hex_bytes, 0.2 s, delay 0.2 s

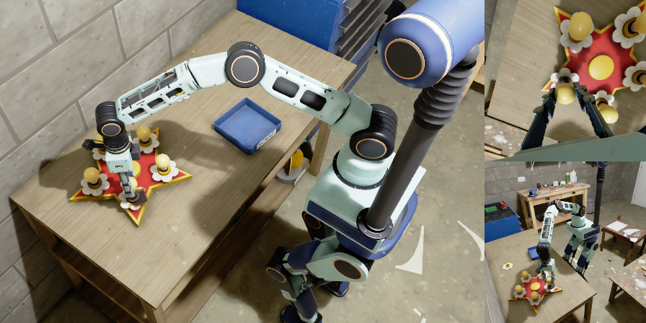R -294 1149 757, 0 100 0, -12 0 99, 42. Camera 1260, 2 81 59, 100 -3 0

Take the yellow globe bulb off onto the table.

7D17148148099C075AC34
